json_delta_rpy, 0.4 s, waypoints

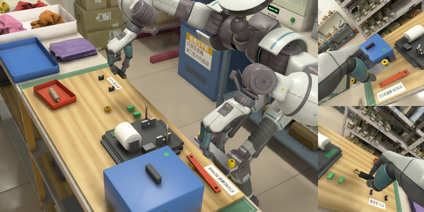R 668 -156 1014, 4 0 -100, 99 -9 4, 6, tips 22 39 153, 24 75 154, 9 55 79. L 652 441 1034, 0 0 -100, -100 1 0, 25, tips 21 -35 156, 31 -81 157, 4 -81 157. Base. Camera 1303 1100 1815, -46 -68 -57, -84 54 3

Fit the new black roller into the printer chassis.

{"right": {"position": {"x": 1.8, "y": 98.3, "z": 17.4}, "rotation": {"roll": -0.4, "pitch": -0.1, "yaw": 0.1}, "grip": 0.00, "thumb": {"thumb_x": 3.0, "thumb_y": 15.0, "thumb_z": -5.0}, "index": {"index_x": 2.4, "index_y": -14.4, "index_z": -4.8}, "middle": {"middle_x": 0.0, "middle_y": 1.0, "middle_z": 0.0}}, "left": {"position": {"x": -0.1, "y": 0.3, "z": 0.8}, "rotation": {"roll": -0.1, "pitch": -0.1, "yaw": 0.0}, "grip": 0.09, "thumb": {"thumb_x": 0.3, "thumb_y": -37.8, "thumb_z": -12.2}, "index": {"index_x": -0.8, "index_y": 17.1, "index_z": -4.8}, "middle": {"middle_x": 1.6, "middle_y": 18.2, "middle_z": -7.5}}}
